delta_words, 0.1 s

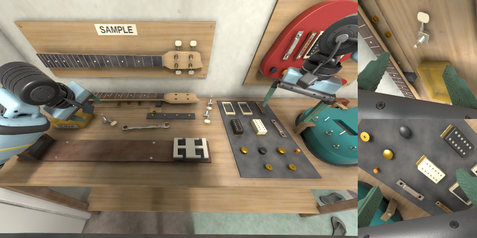R 349 276 308, 0 100 -1, -80 0 60, 110. L -339 319 354, -9 84 54, -59 39 -71, 80. Base. Camera 1294, 0 72 69, 100 0 0

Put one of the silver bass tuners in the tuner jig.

R left 1 up 1 near 1 tipaway 0 L right 10 down 14 away 11 tipnear 14 cw 2 tipright 2 B500500500
